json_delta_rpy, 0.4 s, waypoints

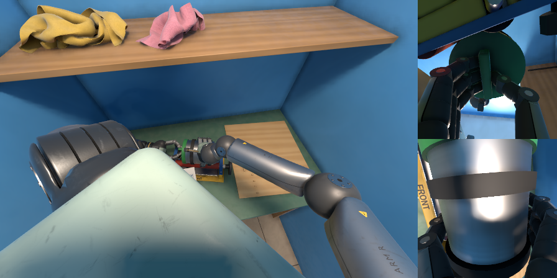R 385 338 974, 28 47 -84, 69 51 52, 113, tips 0 -68 145, 23 62 147, 0 63 147, -23 64 147. L 320 430 966, 58 -81 -2, 75 53 41, 7, tips 0 12 144, 23 -17 147, 0 -14 146, -23 -10 146. Base. Head 41 54. Camera 108 52 1648, 44 38 -82, 66 -75 0

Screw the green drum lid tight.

{"right": {"position": {"x": -1.0, "y": 1.2, "z": -0.1}, "rotation": {"roll": -0.6, "pitch": 0.5, "yaw": -0.4}, "grip": 0.78, "thumb": {"thumb_x": 0.0, "thumb_y": 43.9, "thumb_z": 1.5}, "index": {"index_x": 0.0, "index_y": -25.9, "index_z": 2.0}, "middle": {"middle_x": 0.0, "middle_y": -25.9, "middle_z": 2.0}, "ring": {"ring_x": 0.0, "ring_y": -15.8, "ring_z": 3.4}}, "left": {"position": {"x": -0.6, "y": -2.0, "z": -1.1}, "rotation": {"roll": 1.0, "pitch": -1.7, "yaw": -0.2}, "grip": 0.00, "thumb": {"thumb_x": 0.0, "thumb_y": -36.1, "thumb_z": -25.0}, "index": {"index_x": 0.0, "index_y": 26.0, "index_z": -12.1}, "middle": {"middle_x": 0.0, "middle_y": 22.2, "middle_z": -10.6}, "ring": {"ring_x": 0.0, "ring_y": 18.0, "ring_z": -9.0}}}
